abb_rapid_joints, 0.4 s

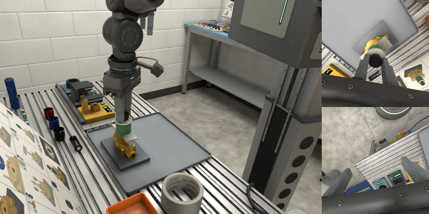R joints -39 139 36 130 -56 18 167, 412 -330 1129, 0 0 -100, 0 100 0, 110. L joints 100 7 -116 81 -67 13 127, 572 95 995, 0 0 -100, 61 79 1, 27. Torso joints 825. Base. Camera 656 652 1325, -28 -83 -48, -96 29 6
T_ROB_R: MoveAbsJ [-39.1,138.8,36.4,130.3,-55.8,18.3,167.0], vmax, fine, tool0;
T_ROB_R: g_MoveTo 110.0;
T_ROB_L: MoveAbsJ [99.7,7.1,-116.3,80.7,-66.8,13.2,126.6], vmax, fine, tool0;
T_ROB_L: g_MoveTo 26.6;
Set_torso [825.2];
Set_base [0.0,0.0,0.0];

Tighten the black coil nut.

T_ROB_R: MoveAbsJ [-39.1,138.8,36.4,130.2,-55.8,18.3,167.0], vmax, fine, tool0;
T_ROB_L: MoveAbsJ [104.5,4.9,-126.2,83.1,-56.7,18.0,75.2], vmax, fine, tool0;
T_ROB_L: g_MoveTo 0.0;
Set_base [0.2,0.0,0.0];
